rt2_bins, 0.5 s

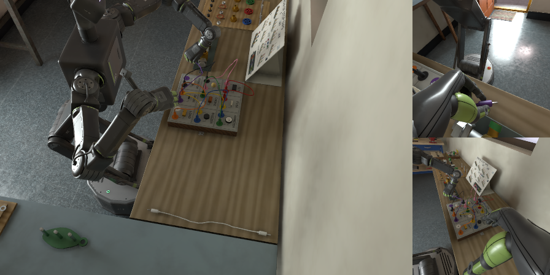R 324 -280 377, -31 39 -87, 77 64 1, 96, tips 15 -12 123, 21 106 124, 4 106 125, -13 107 122, -28 104 102. L 383 336 56, -13 45 -88, 75 63 21, 1, tips 15 -34 125, 16 -57 126, 6 -44 66, -10 -41 59, -21 -41 53. Base. Camera 530 -1047 1247, -2 59 -81, 100 7 2

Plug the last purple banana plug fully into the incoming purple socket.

0 128 129 128 128 128 128 0 128 128 128 128 128 128 128 128 128 128 128 128 128 128 128 120 119 183 68 96 143 255 128 127 127 128 129 127 128 127 127 129 128 127 127 127 127 128 128 128
